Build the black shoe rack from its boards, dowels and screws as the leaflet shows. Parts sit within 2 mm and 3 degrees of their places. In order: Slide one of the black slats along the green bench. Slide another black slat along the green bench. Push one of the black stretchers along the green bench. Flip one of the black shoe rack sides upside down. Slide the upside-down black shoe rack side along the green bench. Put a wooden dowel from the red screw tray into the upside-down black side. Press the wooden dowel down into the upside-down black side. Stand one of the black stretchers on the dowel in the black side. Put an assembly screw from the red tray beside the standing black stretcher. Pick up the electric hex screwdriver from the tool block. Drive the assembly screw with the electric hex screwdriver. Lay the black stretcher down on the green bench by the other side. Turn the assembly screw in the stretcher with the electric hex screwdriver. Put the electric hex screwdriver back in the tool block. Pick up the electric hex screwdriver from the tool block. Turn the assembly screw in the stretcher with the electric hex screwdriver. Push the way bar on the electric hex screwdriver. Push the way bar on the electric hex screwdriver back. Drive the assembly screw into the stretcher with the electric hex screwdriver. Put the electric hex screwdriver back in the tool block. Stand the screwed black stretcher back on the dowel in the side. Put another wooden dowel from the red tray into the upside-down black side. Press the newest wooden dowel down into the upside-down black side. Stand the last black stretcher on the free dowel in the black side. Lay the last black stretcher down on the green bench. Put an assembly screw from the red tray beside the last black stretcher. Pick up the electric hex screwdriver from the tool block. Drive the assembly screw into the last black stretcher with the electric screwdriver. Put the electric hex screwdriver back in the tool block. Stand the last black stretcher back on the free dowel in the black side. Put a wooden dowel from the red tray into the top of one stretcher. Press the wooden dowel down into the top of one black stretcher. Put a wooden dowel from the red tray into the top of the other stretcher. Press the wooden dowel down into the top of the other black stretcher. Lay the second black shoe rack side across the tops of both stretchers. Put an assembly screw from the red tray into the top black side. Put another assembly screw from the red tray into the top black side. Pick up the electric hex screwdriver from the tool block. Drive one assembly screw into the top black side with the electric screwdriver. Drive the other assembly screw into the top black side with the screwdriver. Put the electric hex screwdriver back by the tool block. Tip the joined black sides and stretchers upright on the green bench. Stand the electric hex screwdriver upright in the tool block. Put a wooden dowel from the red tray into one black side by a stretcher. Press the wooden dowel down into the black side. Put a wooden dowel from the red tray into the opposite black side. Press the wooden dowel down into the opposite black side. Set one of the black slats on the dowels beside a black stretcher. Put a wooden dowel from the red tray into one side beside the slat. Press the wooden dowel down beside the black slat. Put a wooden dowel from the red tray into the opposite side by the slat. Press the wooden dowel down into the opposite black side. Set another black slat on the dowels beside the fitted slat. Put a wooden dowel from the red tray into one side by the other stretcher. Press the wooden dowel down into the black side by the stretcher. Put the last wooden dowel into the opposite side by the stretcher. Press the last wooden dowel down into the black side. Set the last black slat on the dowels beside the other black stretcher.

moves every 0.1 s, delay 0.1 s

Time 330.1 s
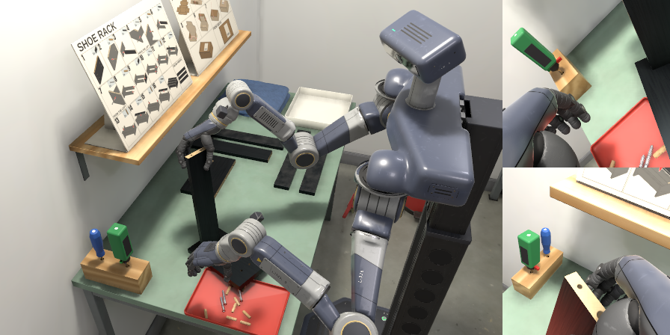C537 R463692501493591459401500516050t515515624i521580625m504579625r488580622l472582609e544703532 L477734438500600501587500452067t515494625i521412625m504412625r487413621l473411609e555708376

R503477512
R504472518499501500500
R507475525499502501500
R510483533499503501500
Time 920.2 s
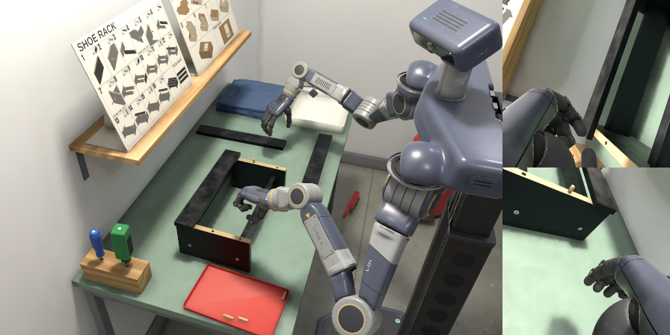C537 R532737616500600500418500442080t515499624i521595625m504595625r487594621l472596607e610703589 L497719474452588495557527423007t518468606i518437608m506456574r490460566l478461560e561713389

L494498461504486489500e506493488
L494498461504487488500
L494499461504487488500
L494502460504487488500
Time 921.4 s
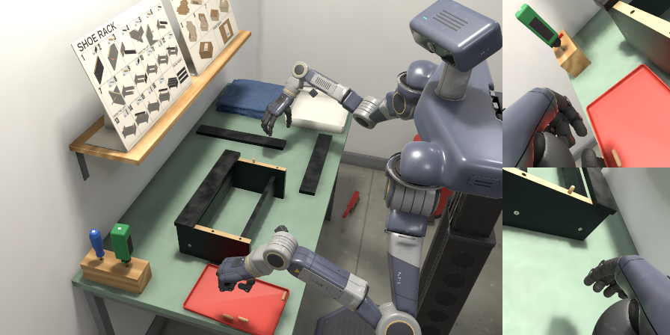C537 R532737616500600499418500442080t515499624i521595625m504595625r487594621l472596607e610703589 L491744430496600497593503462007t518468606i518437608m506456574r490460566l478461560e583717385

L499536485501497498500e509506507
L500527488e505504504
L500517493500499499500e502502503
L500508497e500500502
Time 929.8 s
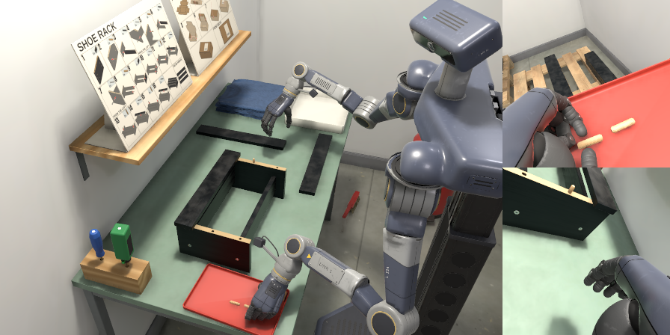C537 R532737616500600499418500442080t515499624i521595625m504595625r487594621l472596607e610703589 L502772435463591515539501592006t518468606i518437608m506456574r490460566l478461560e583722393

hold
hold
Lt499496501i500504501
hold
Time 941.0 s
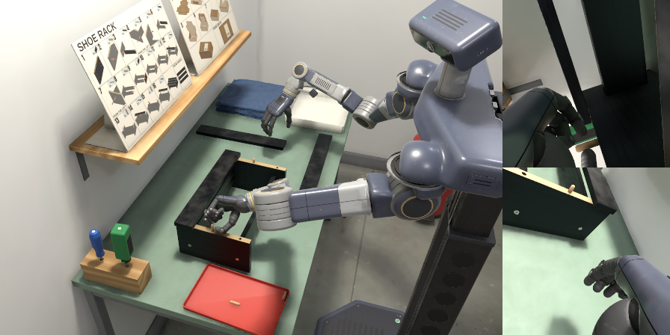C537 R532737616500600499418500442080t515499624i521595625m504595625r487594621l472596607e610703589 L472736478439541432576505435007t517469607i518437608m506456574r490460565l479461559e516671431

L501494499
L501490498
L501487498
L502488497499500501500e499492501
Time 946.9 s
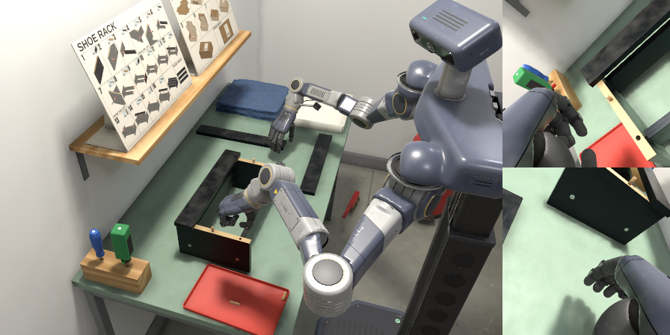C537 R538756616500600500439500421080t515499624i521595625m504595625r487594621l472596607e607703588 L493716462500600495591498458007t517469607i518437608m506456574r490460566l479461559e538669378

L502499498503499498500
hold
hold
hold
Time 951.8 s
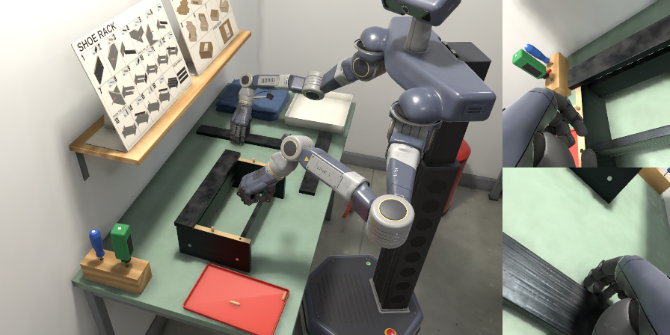C537 R497769648500600500468500405076t515501624i521591625m504593625r487592621l473593608e568703641 L506716486503600499600497492007t517469607i518437608m506456574r490460566l479461559e578671421

R501498500t500505500i500494500m500495500r500494500l500495501
Rt500505500i500494500m500495500r500494500
R501499500t500505500i500494500m500495500r500495500l500497500
Rt500505500i500495500m500495500r500495500l499497499
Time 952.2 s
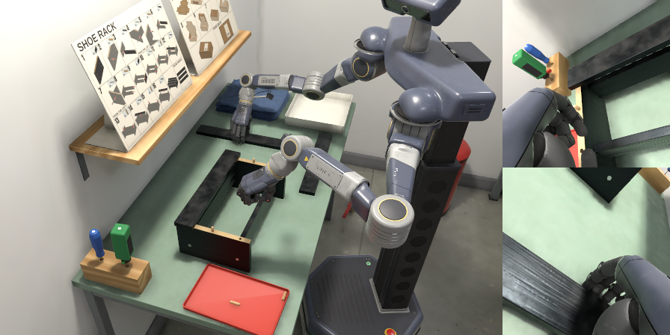C537 R497768649500600500468500405062t515508624i521584625m504587625r487584621l473586610e569703641 L506716486503600499600497492007t517469607i518437608m506456574r490460566l479461559e578671421

Rt500505500i500499500m500495500r500495500l500497500
Rt499500500m500495500r500500501l500496500
Rm500495500l500495500
Rt500511500i500494500m500498500r500499500l500497500
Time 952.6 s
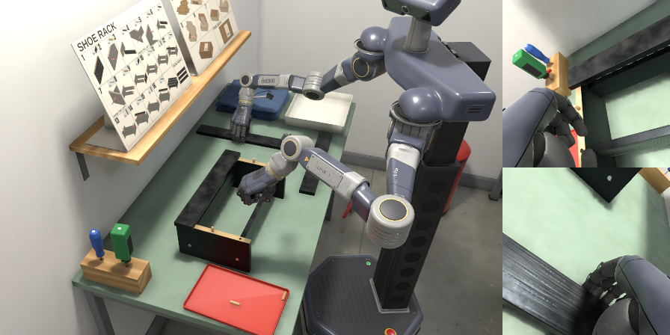C537 R497768649500600500468500405058t515509624i521583625m504582625r487583622l473582609e569703641 L506716486503600499600497492007t517469607i518437608m506456574r490460566l479461559e578671421

Rt502533494i499483498m500493499r501496499
Rt505551483i499474495m500488497r501493499
Rt505554479i499471493m500485496r501492499
R501495499t505554479i500469493m501482496r500492499l500498500
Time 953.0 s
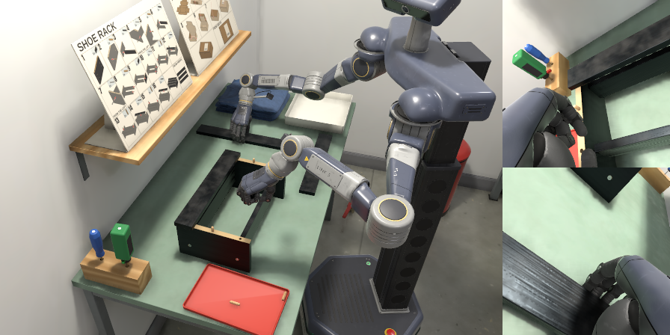C537 R497768649500600500468500405053t515513624i521581625m504582625r488582621l473579609e569703641 L506716486503600499600497492007t517469607i518437608m506456574r490460566l479461559e578671421

R501491499l500497500
R502485500i500468492
R504480499t504553478
R510475496
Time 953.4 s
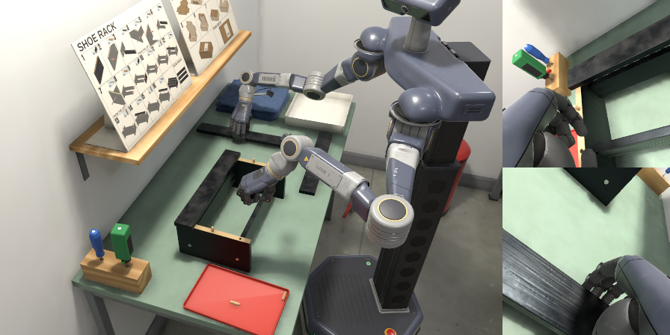C537 R498764649500600500468500405053t516513625i522581625m504582625r487582622l473577609e570704642 L506716486503600499600497492007t517469607i518437608m506456574r490460566l479461559e578671421

R515474494
R518477494
R517481494e517506503
R513485495
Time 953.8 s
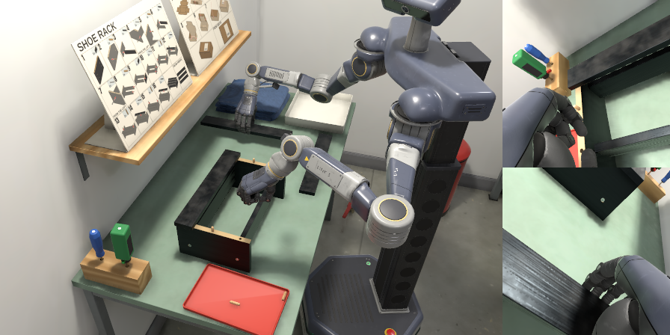C537 R504754647500600501468501405053t516513625i522581625m504582625r487582622l473577609e577707643 L506716486503600499600497492007t517469607i518437608m506456574r490460566l479461559e578671421

R510489496500500500500
hold
hold
hold
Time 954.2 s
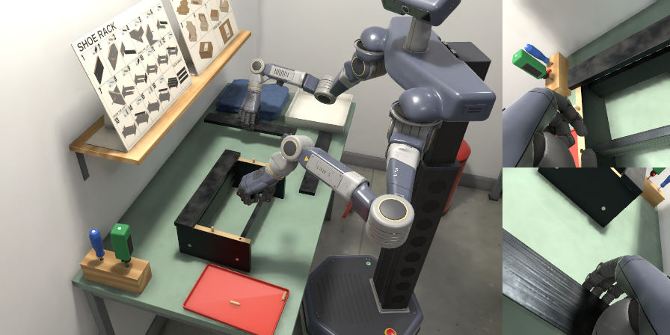C537 R507751645500600501467501405053t516513625i522581625m504582625r487582622l473577609e582709643 L506716486503600499600497492007t517469607i518437608m506456574r490460566l479461559e578671421

hold
hold
B499506496
B498517488
R502497498 B497529480
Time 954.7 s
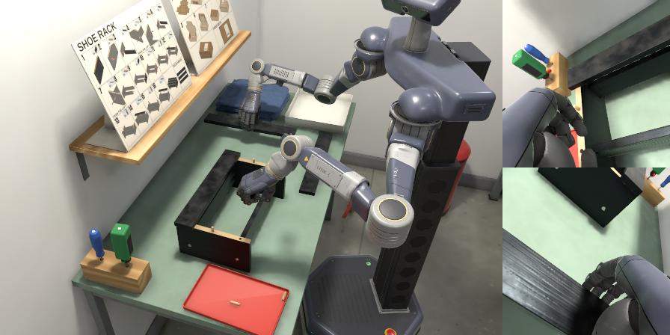C537 R507751646500600500467500406053t516513625i522581625m504582625r487582622l473577609e582709643 L506716487503600499600497492007t517469607i518437608m506456574r490460566l479461559e578671420

B496539473
B495548467
B495555461
B495560457
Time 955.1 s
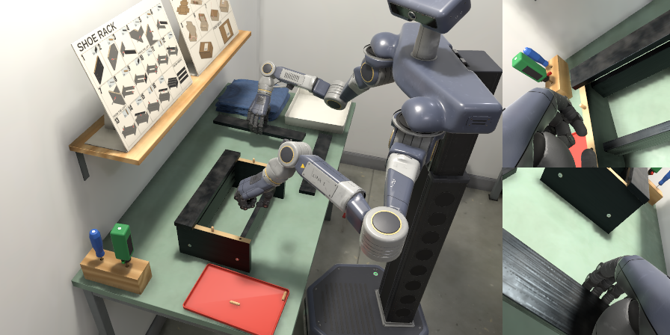C537 R518751638500600501460501408053t516513625i522581625m504582625r487582622l473577609e592709630 L504716480503600499599497484007t517469607i518437608m506456574r490460566l479461559e571671408

B495563455
B495564455
B495562457
B495558459
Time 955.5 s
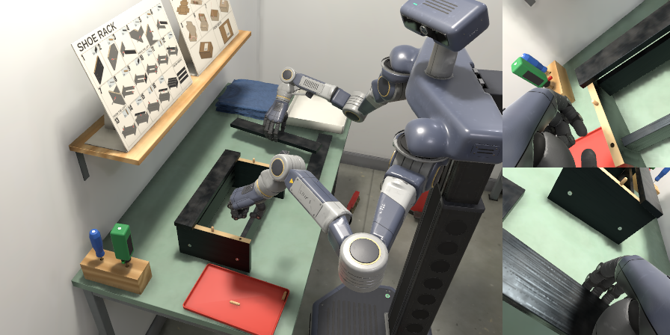C537 R534751624500600500448500415053t516513625i522581625m504582625r487582622l473577609e607709606 L499716469503600499596497471007t517469607i518437608m506456574r490460566l479461559e555671390

B495552463
B495544469
B496535476
B498524483
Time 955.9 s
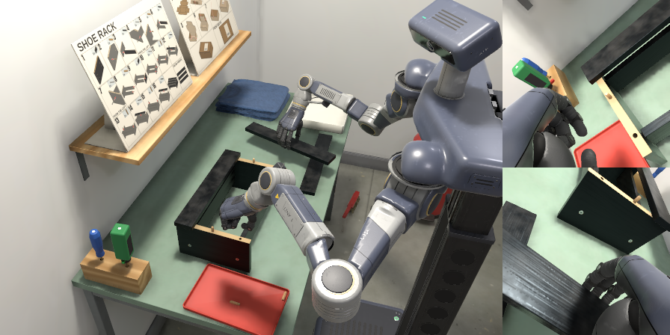C537 R546751610500600501438501421053t516514625i522581625m504582625r487582622l473577609e616709585 L493717460503600499592497460007t517469607i518437608m506456574r490460566l479461559e540671376

B499512492
hold
hold
hold
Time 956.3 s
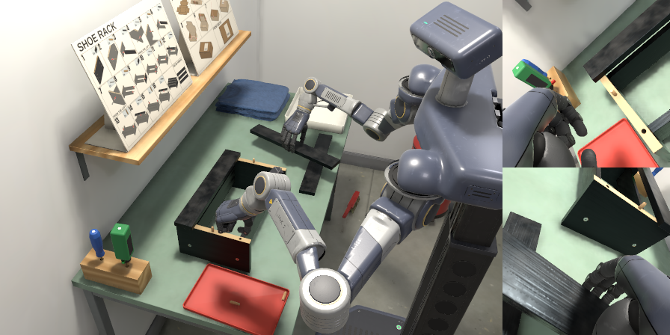C537 R549751606500600501436501423053t516514625i522581625m504582625r487582622l473577609e618709578 L491717458503600499590497457007t517469607i518437608m506456574r490460566l479461559e536671372

hold
hold
hold
hold
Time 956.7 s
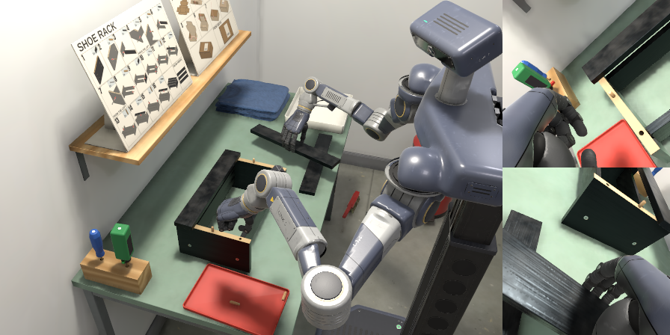C537 R549751607500600500436501423053t516514625i522581625m504582625r487582622l473577609e619709579 L492716459502600498590497457007t517469607i518437608m506456574r490460566l479461559e536671372

Rt503553478m500481495r501492499
hold
hold
R500496498
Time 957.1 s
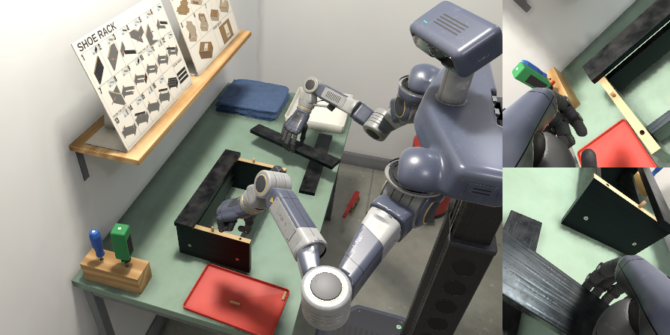C537 R549751607500600500436501423053t516513625i522581625m504582625r488582621l473577609e618709579 L492716459502600498590497457007t517469607i518437608m506456574r490460566l479461559e536671372

R499492496500501500500
R498485494500502500500
R497479492500502500500
R494472490500503501500
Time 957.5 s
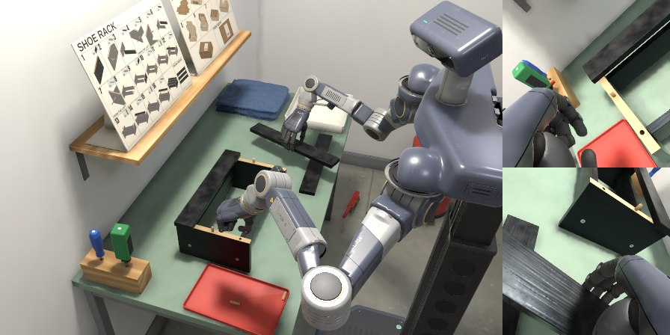C537 R549748606501600500435501424053t516513625i522581625m504582625r488582621l473577609e619709578 L492716459502600498590497457007t517469607i518437608m506456574r490460566l479461559e536671372

R492466487500504501500
R490461483500505500500
R487457479500507500500
R483462473500510500500
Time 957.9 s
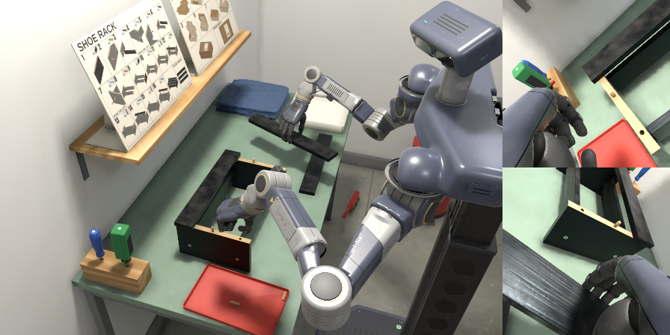C537 R545734600500600500431500428053t516513625i522581625m504582625r488582621l473577609e618708579 L492716459502600498590497457007t517469607i518437608m506456574r490460566l479461559e536671372

R478472466500513500500e492502497
R475484461500516500500e492507492
R474493459500517500500e491511488
R473497458499517501500e489512486
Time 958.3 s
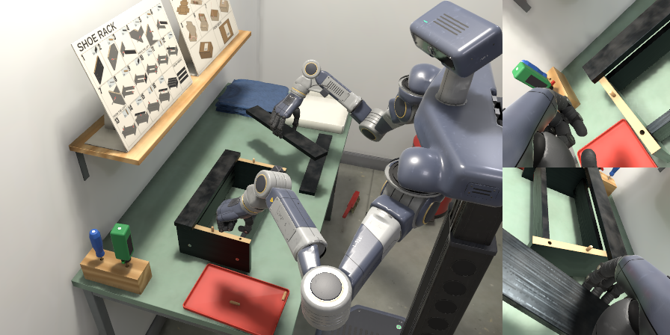C537 R535722587501600501418501443053t516513625i522581625m504582625r488582621l473577609e614710577 L492716459502600498590497457007t517469607i518437608m506456574r490460566l479461559e536671372

R472498458499518501500e487510486
R473499459500518500500e485507488
R473499459500518500500
R473499458500518501500
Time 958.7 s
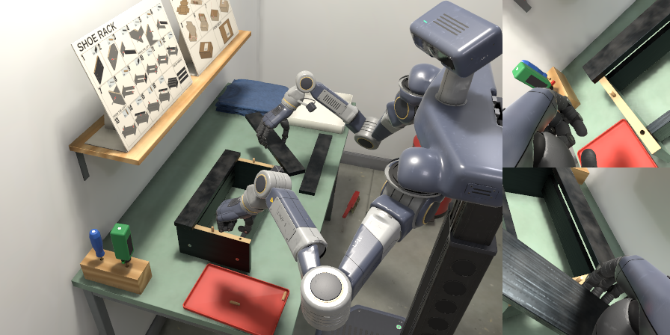C537 R523722568501600500406501467053t516513625i522581625m504582625r488582621l472577609e609714572 L492716459502600498590497457007t517469607i518437608m506456574r490460566l479461559e536671372

R473499458500517501500
R474498458500517501500
R474498459500518500500
R473499459500518500500
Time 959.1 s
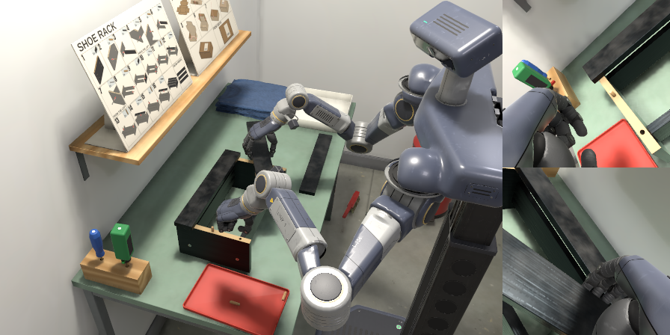C537 R510722550500600500400500493053t516513625i522581625m504582625r488582621l472577609e598715566 L492716458502600498590497457007t517469607i518437608m506456574r490460566l479461559e536671372

R473500459500518501500e465489487
R474501460500516501500
R475504461500514501500
R478506465500512500500
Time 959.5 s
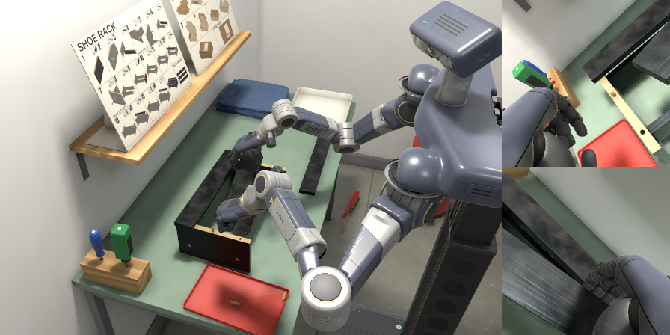C537 R498722532500600500402500519053t516513625i522581625m504582625r488582621l472577609e583711560 L491716458502600498590497457007t517469607i518437608m506456574r490460566l479461559e536671372

R482507472500510500500
R487507480500507501500
R492505486500504501500
R496502492t502553478r500492500
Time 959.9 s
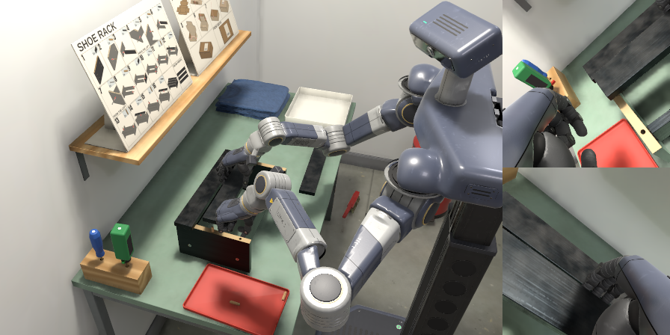C537 R489726519500600500406500534053t516513625i522581625m504582625r488582621l473577609e573707551 L491716458502600498590497457007t517469607i518437608m506456574r490460566l479461559e536671372

R499500497499501501500
hold
R502499501500500500500
hold
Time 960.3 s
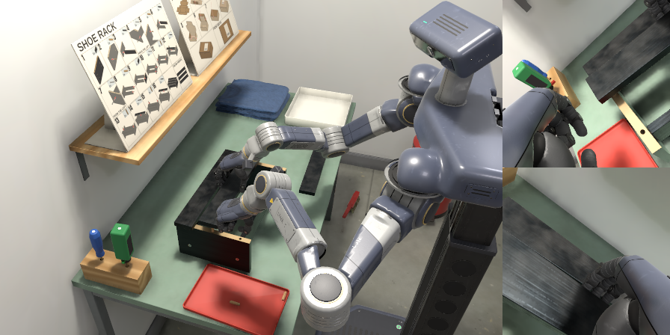C537 R488727517500600499407500536053t515513625i522581625m504582625r488582622l472577609e572707550 L492716458502600498590497457007t517469607i518437608m506456574r490460566l479461559e536671372

R502501501501500499500
R503504501501499498500
R503505501501499498500
R503504501501499499500
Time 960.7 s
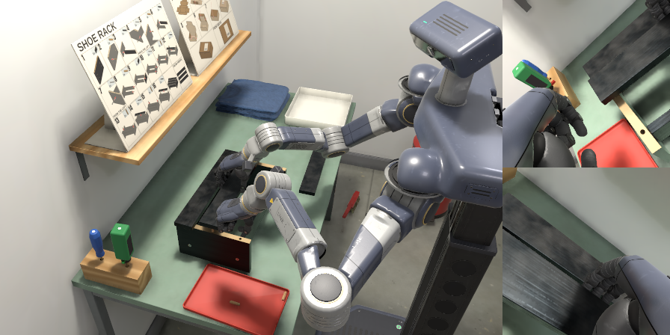C537 R488728517502600500406501535053t515513625i522581625m504582625r488582622l472577609e572707549 L491716458502600498590497457007t517469607i518437608m506456574r490460566l479461559e536671372

R502502501
R502500501
hold
hold
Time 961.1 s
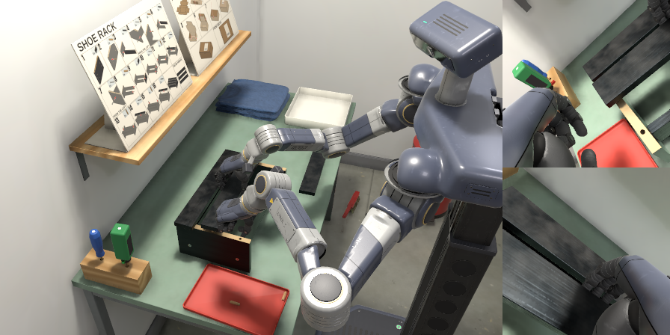C537 R489730517502600501406502535053t515513625i522581625m504582625r488582622l472577609e573708549 L491716458502600498590497457007t517469607i518437608m506456574r490460566l479461559e536671372

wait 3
R502499501
hold
R502498501
hold
hold
R501499500501501499500
R500500500
hold
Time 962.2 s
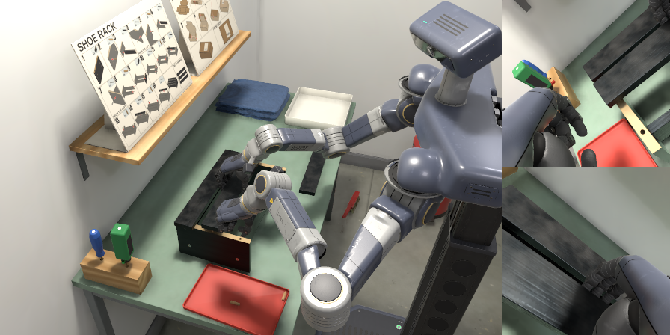C537 R489730517503600502406502535053t515513625i522581625m504582625r488582622l472577609e572708549 L492716458502600498590497457007t517469607i518437608m506456574r490460566l479461559e536671372

R501498500t504553478i498468492
hold
hold
hold
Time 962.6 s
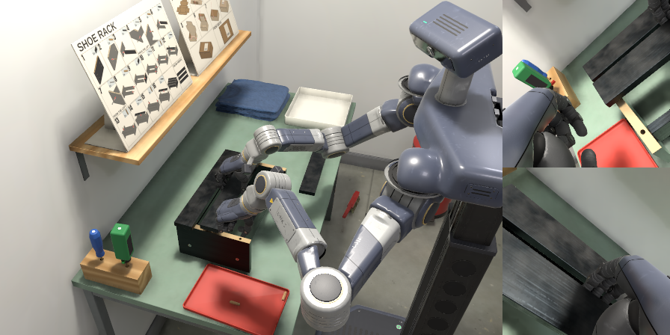C537 R488730517504600502406503535053t515514625i520581625m504582625r487582622l472577609e572707549 L491716458502600498590497457007t517469607i518437608m506456574r490460566l479461559e536671372

R502500501
R502501500499500501500
R501502500
R501502500
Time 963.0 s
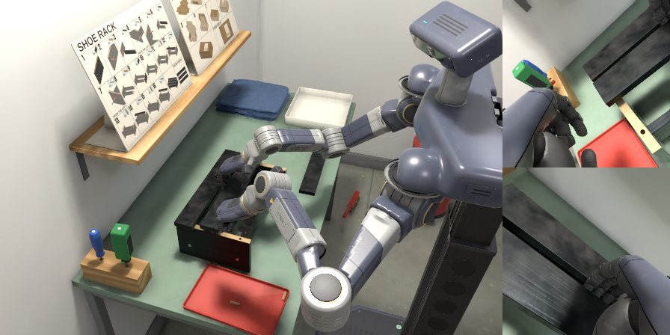C537 R489730517503600501406502535053t515514625i520581625m504582625r487582622l472577609e573708549 L491716458502600498590497457007t517469607i518437608m506456574r490460566l479461559e536671372

R502503501e500499503
R502504501
R502506501
R502507501
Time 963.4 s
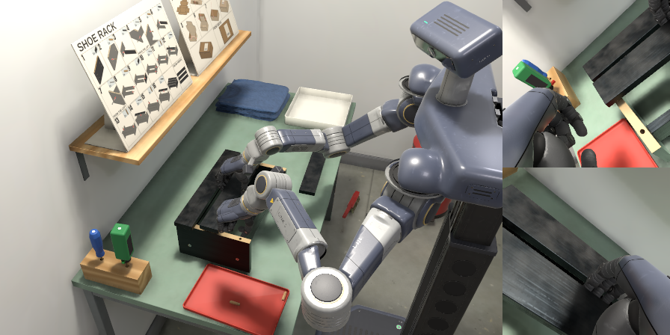C537 R488731517502600501406502535053t515514624i520581625m504582625r487582622l472577609e573708550 L492716458502600498590497457007t517469607i518437608m506456574r490460566l479461559e536671372

R501499501500500500500
hold
hold
hold
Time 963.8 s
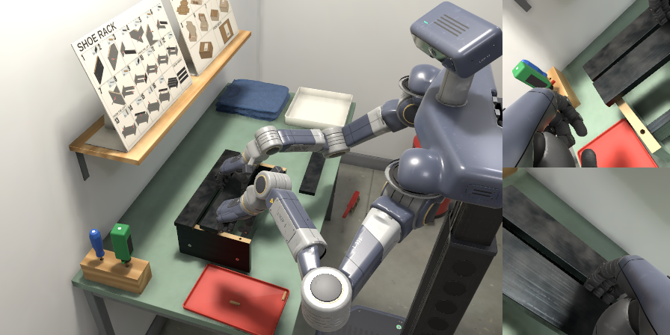C537 R488731517502600501406501535053t515513624i520581625m504582625r487582622l472577609e573708550 L491717458502600498590497457007t517469607i518437608m506456574r490460566l479461559e536671372

hold
hold
hold
R502499500500500499500
R503498500500499499500
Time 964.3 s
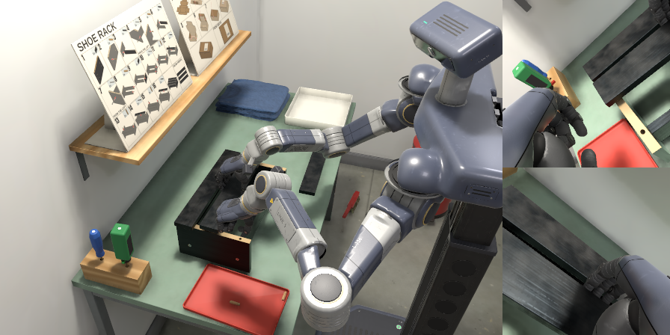C537 R488731517502600501406501535053t515513624i520581625m504582625r487582622l472577609e573708550 L492716458502600498590497457007t517469607i518437608m506456574r490460566l479461559e536671372

R503499500
R502501500
R501502500
R502503500
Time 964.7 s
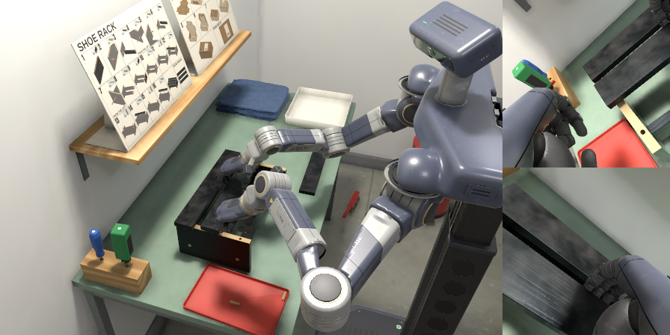C537 R489731517503600501406502534053t515513624i520581625m504582625r487582622l472577609e573708550 L491716458502600498590497457007t517469607i518437608m506456574r490460566l479461559e536671372

R502504500
R501505500
R501507500
R502508500
